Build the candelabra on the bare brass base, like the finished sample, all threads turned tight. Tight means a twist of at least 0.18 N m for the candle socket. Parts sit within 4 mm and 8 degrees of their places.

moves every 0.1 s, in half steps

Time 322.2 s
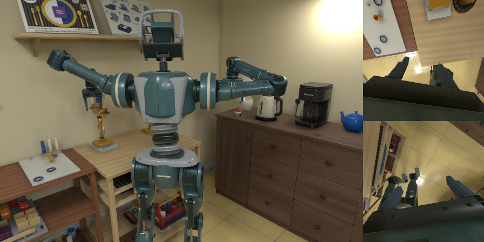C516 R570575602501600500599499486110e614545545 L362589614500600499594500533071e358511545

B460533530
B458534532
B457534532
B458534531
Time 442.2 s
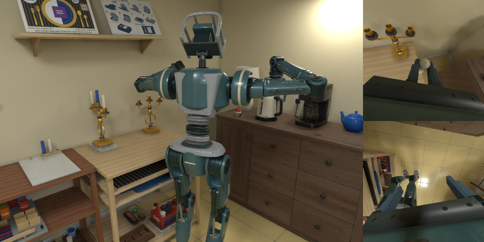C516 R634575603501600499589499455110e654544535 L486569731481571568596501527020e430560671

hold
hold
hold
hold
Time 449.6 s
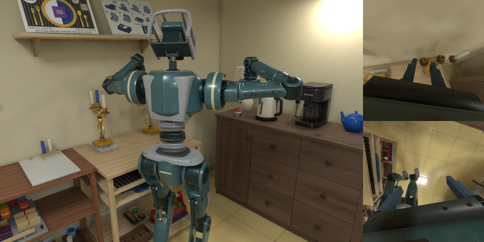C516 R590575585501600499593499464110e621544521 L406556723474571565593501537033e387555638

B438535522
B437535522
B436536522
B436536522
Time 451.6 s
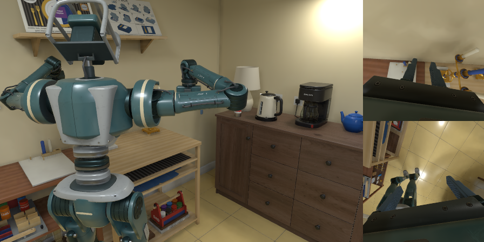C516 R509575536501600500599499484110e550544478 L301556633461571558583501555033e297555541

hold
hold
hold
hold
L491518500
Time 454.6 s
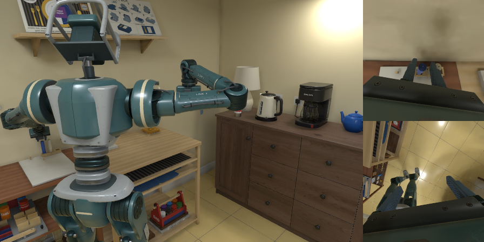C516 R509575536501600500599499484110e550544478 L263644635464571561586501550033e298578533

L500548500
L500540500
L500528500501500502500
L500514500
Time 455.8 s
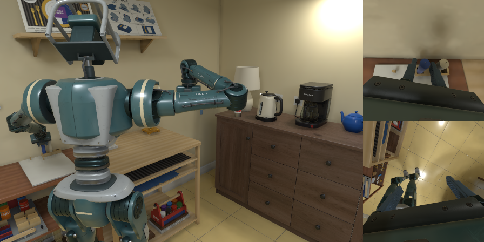C516 R509575536501600500599499484110e550544478 L263652635464571561586501550033e302583535

hold
hold
L500500500500500500479
hold
hold
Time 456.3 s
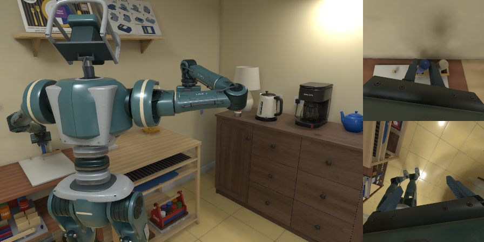C516 R509575536501600500599499484110e550544478 L263652635464571561586501550025e302583536

hold
hold
hold
L500498500
L500482500
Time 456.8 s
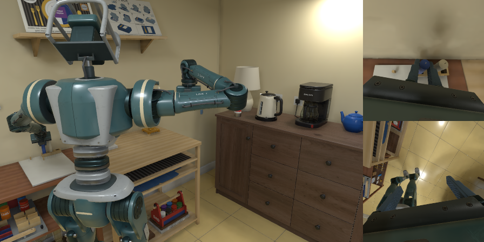C516 R509575536501600500599499484110e550544478 L263652635464571561586501550021e302583536

L500464500e480476492
L500450500
L500442500
L500424500
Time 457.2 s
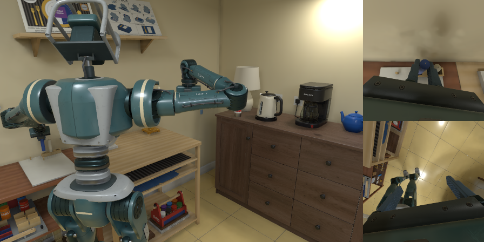C516 R509575536501600500599499484110e550544478 L263640635464571561586501550020e297577533

L501406502
L506396499
L514396497500502500500
L533400494500504500500
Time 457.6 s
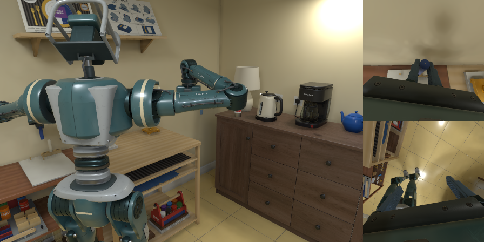C516 R509575536501600500599499484110e550544478 L266619635464570561587501550020e292568528

L554410492500506500500
L573424489500508500500
L586438487500510500500
L592444486499510498500
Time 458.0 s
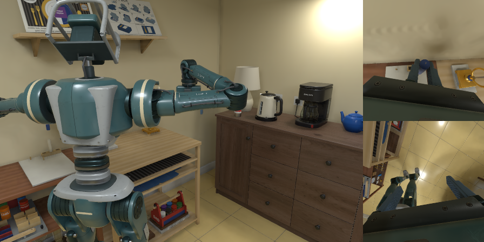C516 R509575536501600500599499484110e550544478 L279605633467570563589501545020e288562524

L595448487499510498500
L595450487500512500500
L596450486500512500500
L596450486500510500500
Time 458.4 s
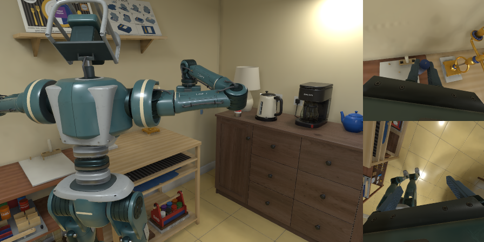C516 R509575536501600500599499484110e550544478 L302592629473571565593501537020e288560524

L596450486500510500500
L595448487500510500500e513500529
L596448486499512498500
L595448484499512498500
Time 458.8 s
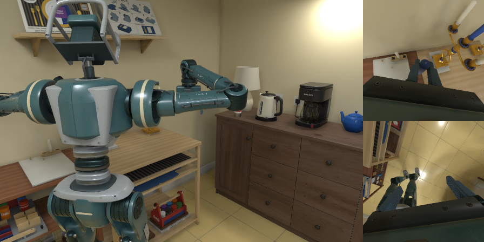C516 R509575536501600500599499484110e550544478 L323581626478571567595501530020e291561530

L594450485500510500500
L590452487500510500500
L584456488500510500500
L565464491500508500500
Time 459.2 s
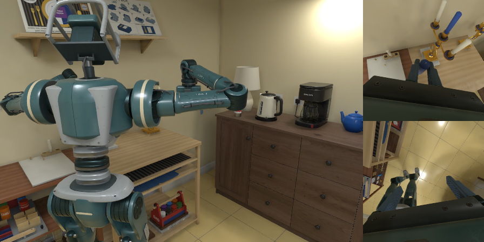C516 R509575536501600500599499484110e550544478 L341571624483571569597501523020e297562540

L544476493
L521490496
L506498499
hold
hold
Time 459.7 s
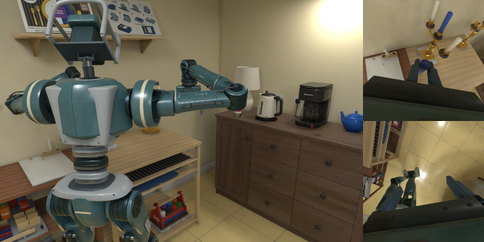C516 R509575536501600500599499484110e550544478 L345569623484571569598501522020e300562544

B502499499
B507496498
B514491496
B522486494
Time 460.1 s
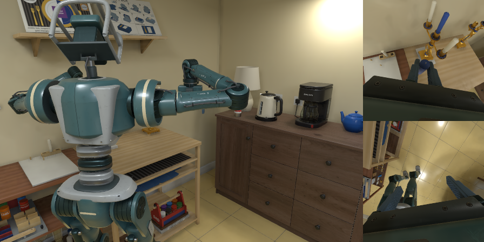C516 R513574538501600500599499484110e552544480 L349569627484571569598501521020e303562547

B530481491
B537477489
B542474487
B547471485
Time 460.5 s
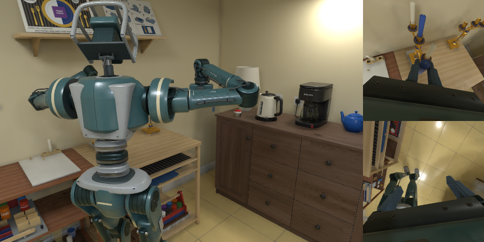C516 R527574549501600500598499480110e564544489 L367569643487571569598501518020e316562563

B551467484
B555465483
B558463482
B560462482
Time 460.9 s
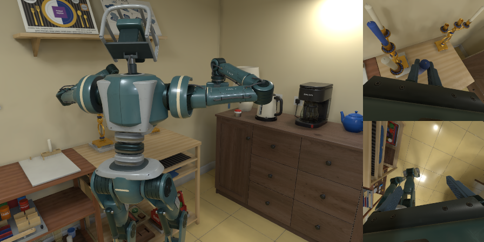C516 R550574564501600500597499475110e582544502 L394569667490571570599501513020e339562589

B560462482
B560462482
B559463482
B557464482
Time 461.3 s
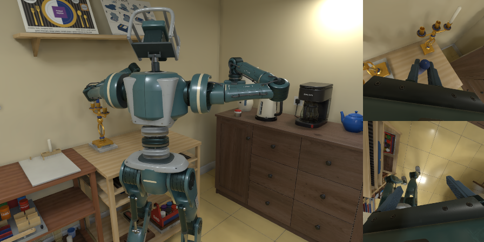C516 R574575580501600499595499470110e604544515 L425569690494571570600501507020e365562615

B553466483
B549468485
B544472487
B539476488
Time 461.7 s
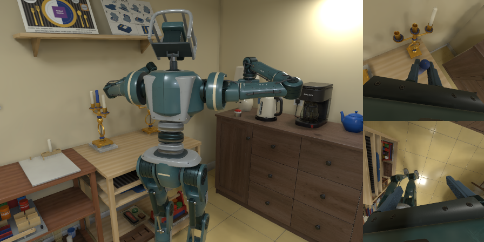C516 R595575591501600499594499466110e622544526 L450569708497571571600501503020e389562636

B533480490
B526484492
B519488494
B511493496
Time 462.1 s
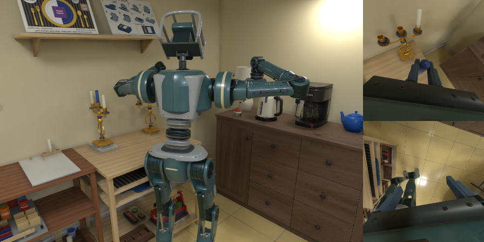C516 R606575596501600499593499464110e632544531 L463569716499571571600501501020e402562648

hold
hold
L482500514 B500500500
L467500533
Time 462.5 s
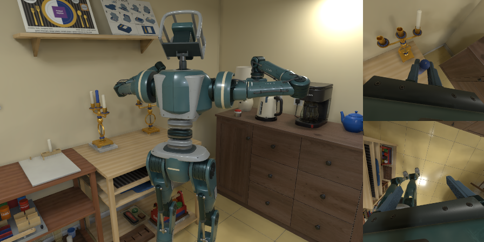C516 R606574596501600499593499464110e633544531 L461569718499571571600501501020e402562648

L449500554
L434500568
L423500577
L422500579
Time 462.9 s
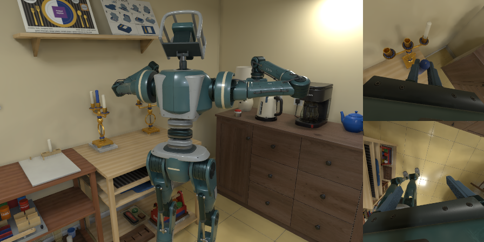C516 R606574596501600499593499464110e633544531 L447569733499571570600501501020e400561646

L421500582
L423500581
L432502581502500499500
L446504582
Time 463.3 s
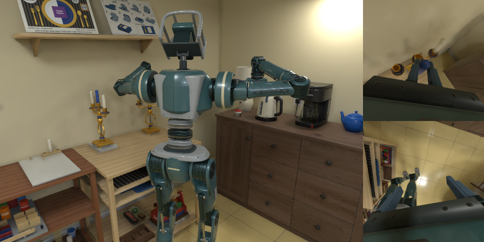C516 R606574596501600499593499464110e633544531 L432570750500571570600500500020e402560648

L466508578
L489514569
L501520549
L503522528
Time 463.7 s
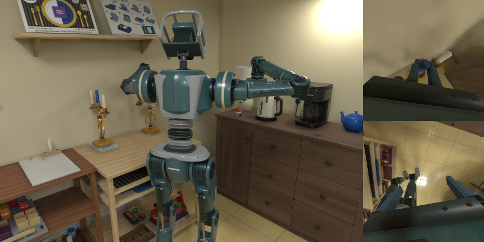C516 R606575596501600499593499464110e633544531 L429573762499571570600500501020e411560655

L501516511
hold
hold
hold
hold
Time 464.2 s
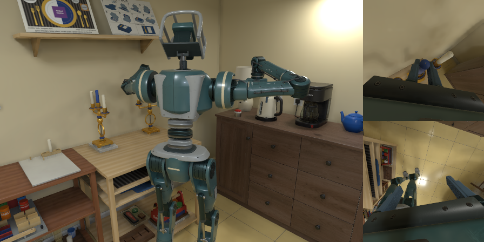C516 R606575596501600499593499464110e633544531 L429575763499571571600500501020e412560655

L504504503
L504510503
L504518503
L500522500
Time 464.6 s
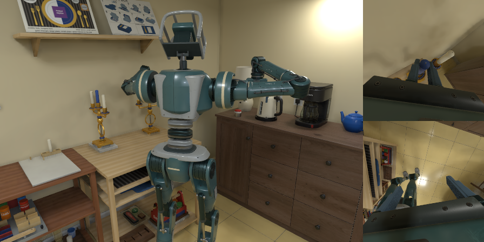C516 R606575596501600499593499464110e633544531 L429578764499571571600500501020e413561655

L500522500
L500520500
L500512500497502499500
L500504500
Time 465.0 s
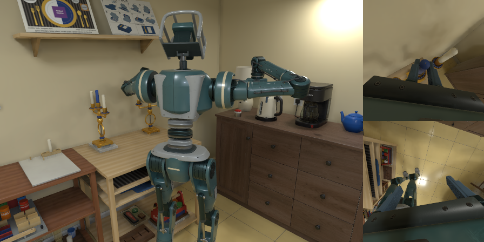C516 R606575596501600499593499464110e633544531 L429581764500571570600500500021e412562655

L500502500500500500500
hold
hold
L500502500500500500513
